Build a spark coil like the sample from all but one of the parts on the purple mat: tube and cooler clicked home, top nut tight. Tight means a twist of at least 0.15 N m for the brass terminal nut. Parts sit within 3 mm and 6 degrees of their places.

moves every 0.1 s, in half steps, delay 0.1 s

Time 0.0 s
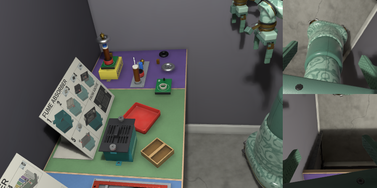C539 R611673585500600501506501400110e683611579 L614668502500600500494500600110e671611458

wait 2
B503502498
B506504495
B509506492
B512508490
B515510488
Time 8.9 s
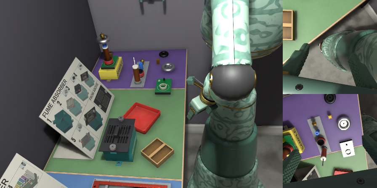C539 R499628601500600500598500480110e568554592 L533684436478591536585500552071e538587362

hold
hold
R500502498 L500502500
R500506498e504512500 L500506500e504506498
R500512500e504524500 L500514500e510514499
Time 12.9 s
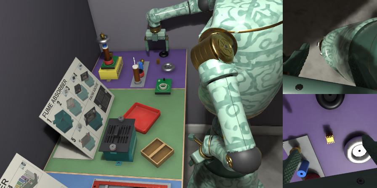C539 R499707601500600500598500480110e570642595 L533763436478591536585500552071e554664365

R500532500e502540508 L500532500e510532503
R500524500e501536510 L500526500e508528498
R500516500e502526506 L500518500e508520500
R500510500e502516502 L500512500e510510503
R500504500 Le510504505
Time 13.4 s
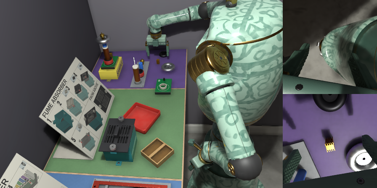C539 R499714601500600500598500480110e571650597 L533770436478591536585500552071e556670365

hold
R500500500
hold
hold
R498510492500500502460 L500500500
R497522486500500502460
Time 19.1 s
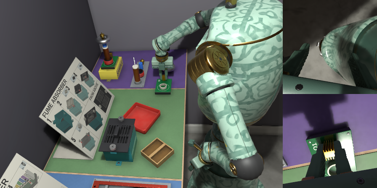C539 R504720546500600500599500484016e563659588 L533770436478591536585500552071e557670365

R500514500
R500520500
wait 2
R500512500
R500508500
R500502500
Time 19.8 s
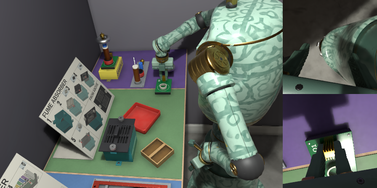C539 R504721546500600500599500484016e563659588 L533770436478591536585500552071e557670365

R500496500
hold
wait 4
R500500498
R500502498
R502502500
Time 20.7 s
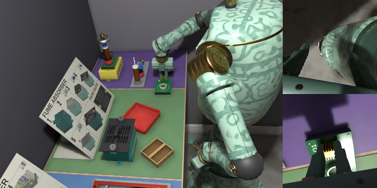C539 R504721546500600500599500484016e563659588 L533770436478591536585500552071e557670365

R502502500500500500520
hold
hold
hold
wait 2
R500480500
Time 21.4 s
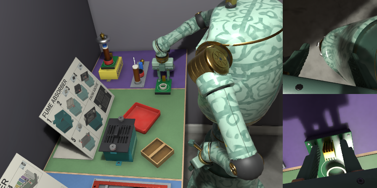C539 R504721546500600500599500484036e563659588 L533770436478591536585500552071e557670365

R496460504500500500510
R477448517496498500500
R456448532494498500509
R433466547494498502500
R419488558492496502510
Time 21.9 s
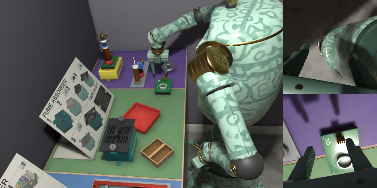C539 R495709553499600496599500485056e559652590 L533770436478591536585500552071e557670365

R413498561492496502500
R413500561492496502506
R417500560494496502500
R427502552496498504500
R454510534498500504500
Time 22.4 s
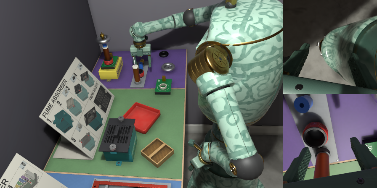C539 R472709569499599488599499489072e545650580 L533770436478591536585500552071e557670365

R479520517500500502500
R494516506
hold
hold
hold
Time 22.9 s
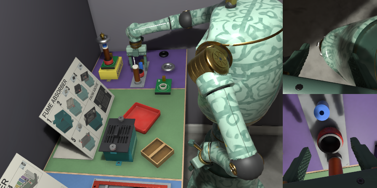C539 R470712571499599488599500489072e542650577 L533770436478591536585500552071e557670365

R500500500
hold
R500500500
hold
R500502498
R498510494
R499522488
R499536488
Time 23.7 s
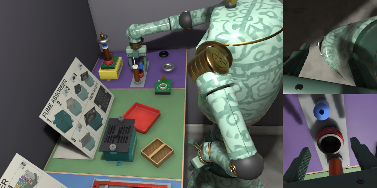C539 R469715570499599488599500489072e542651576 L533770436478591536585500552071e557670365

R498542492
R500538496
R502528498
R500514500
hold
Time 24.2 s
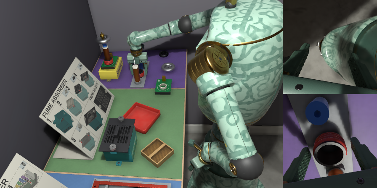C539 R469724569499599488599500489072e541655572 L533770436478591536585500552071e557670365

R500498500
R502498500500500500460
R502500500500500500460
R500500500500500500460
R500500500500500500490
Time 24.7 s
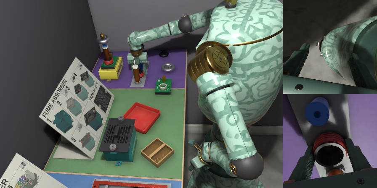C539 R469724569499599488599500489053e541655572 L533770436478591536585500552071e557670365

R500500500500500500490
R500500500500500500490
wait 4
R506484498500498500500
R514468495498496500500
R539460484498488500500
R568460472500480500500
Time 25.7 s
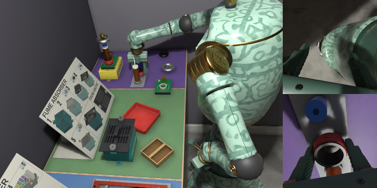C539 R471719568499599488600500491053e546654578 L533770436478591536585500552071e557670365

R584462462500474498500
R584462456498472498500
R575468446498472498500
R565476435498472496500
R552484421498472496500
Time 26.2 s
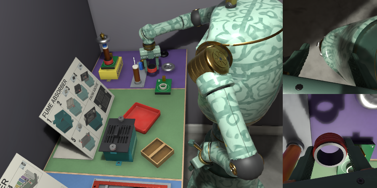C539 R492709555501599489599501516053e559654589 L533770436478591536585500552071e557670365

R539490412498472498500
R529496407498474498500
R522500415500478498500
R513510445500484500500
R505518476
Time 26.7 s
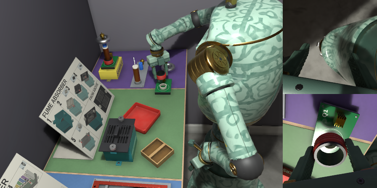C539 R501708533505599489592500538053e554656584 L533770436478591536585500552071e557670365

R502514492
hold
hold
R502500500
hold
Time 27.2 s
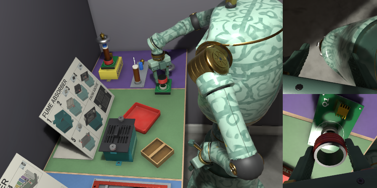C539 R501711531505599489592500540053e554657584 L533770436478591536585500552071e557670365

hold
hold
R500512500
R500526500
R500528500
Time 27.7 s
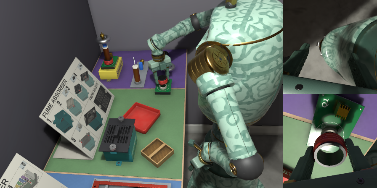C539 R502714531505599489592500540053e555659583 L533770436478591536585500552071e557670365

R500522500
R502520500
R502518500
R500516500
R500514500
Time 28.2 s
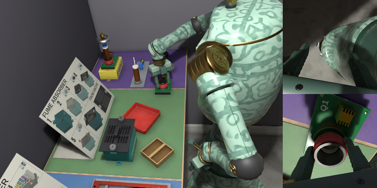C539 R502720531505599489592500540053e556662582 L533770436478591536585500552071e557670365

R500508500
hold
hold
R500502500500500500519
hold
hold
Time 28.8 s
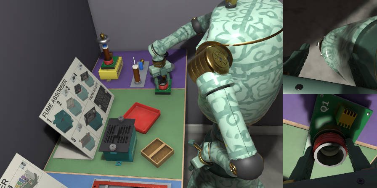C539 R502721531505599489592500540072e556663581 L533770436478591536585500552071e557670365

hold
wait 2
R500482500
R500462500500500500497
R500440502
R500422502502500500496e483460515
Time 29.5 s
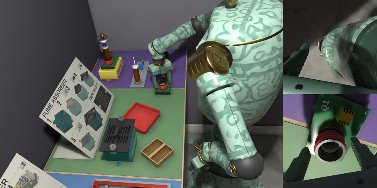C539 R502715531505599489592500540069e555659583 L533770436478591536585500552071e557670365

R498412500504500500500
R492412500504500500496
R476426503504498500500
R456444506504498500497
R432468506504500502500
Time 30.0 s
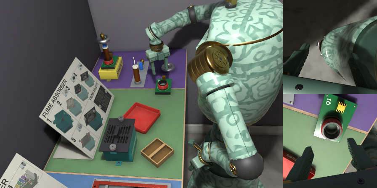C539 R498694532503600492592500540058e547645585 L533770436478591536585500552071e557670365

R415486508504500502497
R409494511506500502500
R409498519
R424498538506500504500
R443500557506500504500
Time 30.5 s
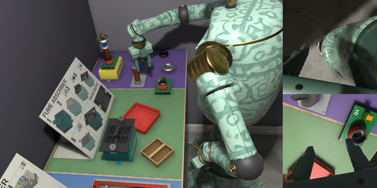C539 R474690536503600496592499540055e535641573 L533770436478591536585500552071e557670365

R460500570504500504500
R474502571504500504500
R487512549
R495520522
R500516506
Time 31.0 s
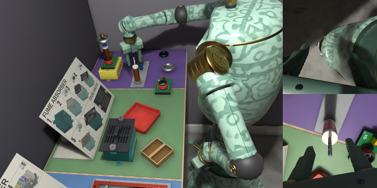C539 R466692551501600499591500540055e535642573 L533770436478591536585500552071e557670365

hold
hold
hold
hold
R500516502
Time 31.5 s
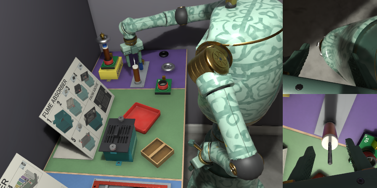C539 R466694552500600500592500540055e535642573 L533770436478591536585500552071e557670365

R500534502502502502500
R500538500
R500534500500500500500
R500520500
hold
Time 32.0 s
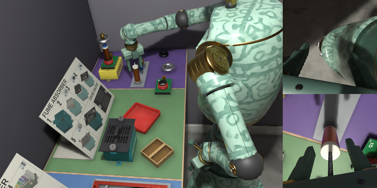C539 R466702552500600500592500540055e536647571 L533770436478591536585500552071e557670365

hold
R502498500500500500460
R500498500500500500460
R500500500500500500460
R500500500
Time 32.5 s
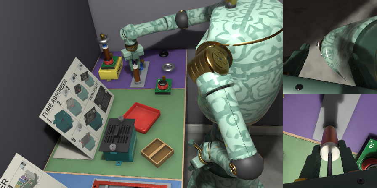C539 R466702552500600500592500540031e536647571 L533770436478591536585500552071e557670365

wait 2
R500484500
R504468498
R519462483
R536462466
R551464453
